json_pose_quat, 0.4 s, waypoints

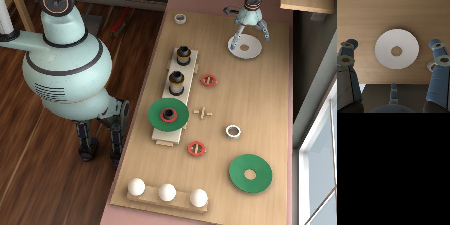R 218 -654 90, -1 0 -100, 88 -47 -1, 142, tips 0 -89 143, 76 44 143, -77 45 143. Base. Camera -1001 -625 1187, 57 14 -81, 23 -97 -1
{"arm": {"position": [0.218, -0.654, 0.090], "rotation": [0.003, -0.857, -0.516, 0.001], "gripper": 0.142, "thumb": [0.000, -0.089, 0.143], "index": [0.076, 0.044, 0.143], "middle": [-0.077, 0.045, 0.143]}, "base": [0.000, 0.000, 0.000]}

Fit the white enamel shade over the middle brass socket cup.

{"arm": {"position": [0.227, -0.660, 0.065], "rotation": [-0.002, -0.856, -0.516, 0.000], "index": [0.077, 0.044, 0.143]}}
